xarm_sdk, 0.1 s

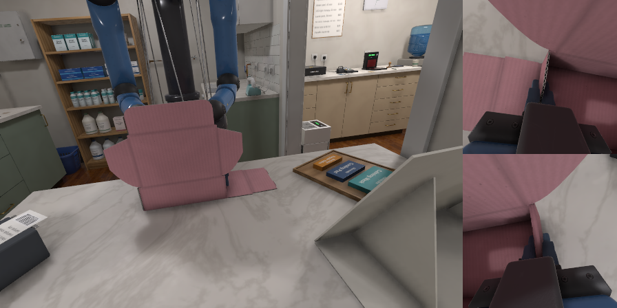R 508 -108 34, 57 1 -82, 0 -100 -1, 14. L 513 115 21, 53 0 -85, 1 -100 0, 7. Base. Camera 1106 72 378, -91 11 -41, 16 98 -8
right.set_servo_cartesian([508.0, -107.5, 33.9, -179.6, -34.4, 0.0])
right.set_gripper_position(124)
left.set_servo_cartesian([513.4, 115.4, 20.5, 179.7, -32.0, 0.5])
left.set_gripper_position(59)
base.move(0.0, 0.0, 0.0)

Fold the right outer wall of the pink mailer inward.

right.set_servo_cartesian([509.1, -108.5, 18.7, -180.0, -34.1, 0.2])
right.set_gripper_position(78)
left.set_servo_cartesian([511.8, 116.0, 12.3, 180.1, -31.8, 0.2])
left.set_gripper_position(1)
